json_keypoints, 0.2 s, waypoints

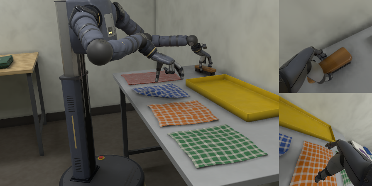R 449 -159 154, 15 1 -99, 98 10 15, 96, tips 15 -12 123, 23 106 124, 6 106 125, -10 40 66, -21 39 59. L 598 502 42, 0 0 -100, -74 -67 0, 45, tips 15 -15 124, 24 -75 125, 6 -75 125, -10 -40 61, -21 -40 55. Base. Camera 640 -1475 530, -23 92 -32, 97 24 -4
{"right": {"points": [431.5, -160.4, 273.1, 391.9, -164.8, 145.9, 506.1, -153.0, 162.9], "thumb": [15.1, -12.3, 123.0], "index": [23.2, 105.6, 124.3], "middle": [5.9, 106.3, 125.3], "ring": [-9.8, 40.1, 66.2], "little": [-21.1, 39.3, 59.4]}, "left": {"points": [598.4, 502.7, 161.8, 574.3, 480.6, 41.9, 622.0, 524.2, 41.7], "thumb": [15.1, -15.3, 124.3], "index": [23.5, -74.9, 125.4], "middle": [6.2, -74.8, 125.2], "ring": [-9.7, -40.1, 60.7], "little": [-21.0, -39.8, 54.9]}, "base": [0.0, 0.0, 0.000]}

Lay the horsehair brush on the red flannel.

{"right": {"points": [431.2, -160.7, 273.2, 391.8, -165.0, 145.9, 505.9, -153.2, 163.0], "thumb": [14.9, -12.0, 123.1], "index": [23.1, 105.6, 124.3], "ring": [-9.5, 40.1, 66.3], "little": [-20.9, 39.3, 59.3]}, "left": {"points": [598.2, 502.6, 189.1, 579.4, 485.6, 69.2, 616.4, 519.3, 69.0], "thumb": [16.4, -37.3, 120.4], "index": [22.5, -64.4, 123.5], "middle": [6.0, -63.3, 122.1], "ring": [-9.8, -40.2, 58.6], "little": [-20.8, -39.7, 53.2]}, "base": [-0.2, 0.0, 0.000]}
